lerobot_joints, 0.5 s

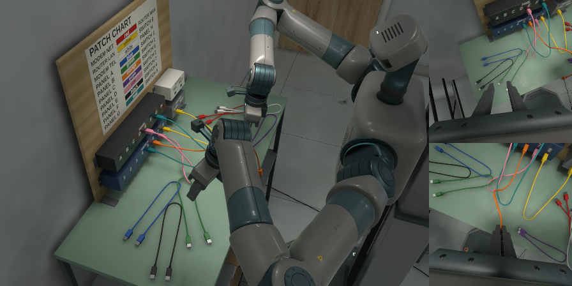R joints 108 19 -98 128 -87 78 -87, 447 -10 153, 15 5 -99, 27 -96 0, 4. L joints 129 73 -104 135 -82 83 -133, 473 337 258, 35 -10 -93, -26 -96 1, 36. Torso joints 632. Base. Camera 211 977 1054, 24 -70 -67, -94 -34 2
{"right_j1.pos": 108.0, "right_j2.pos": 19.3, "right_j3.pos": -98.0, "right_j4.pos": 128.1, "right_j5.pos": -87.3, "right_j6.pos": 78.3, "right_j7.pos": -87.2, "right_grip.pos": 3, "left_j1.pos": 128.8, "left_j2.pos": 73.1, "left_j3.pos": -104.4, "left_j4.pos": 134.7, "left_j5.pos": -81.7, "left_j6.pos": 83.2, "left_j7.pos": -133.4, "left_grip.pos": 28, "t1.pos": 632.3, "forward.pos": 0.0, "left.pos": 0.0, "turn_left.pos": 0.0}

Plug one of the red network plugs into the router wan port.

{"right_j1.pos": 114.1, "right_j2.pos": 14.1, "right_j3.pos": -96.6, "right_j4.pos": 115.1, "right_j5.pos": -76.3, "right_j6.pos": 82.3, "right_j7.pos": -70.2, "right_grip.pos": 0, "left_j1.pos": 128.7, "left_j2.pos": 73.1, "left_j3.pos": -104.5, "left_j4.pos": 134.8, "left_j5.pos": -81.8, "left_j6.pos": 83.2, "left_j7.pos": -133.4, "left_grip.pos": 28, "t1.pos": 633.0, "forward.pos": 0.1, "left.pos": 0.0, "turn_left.pos": 0.0}
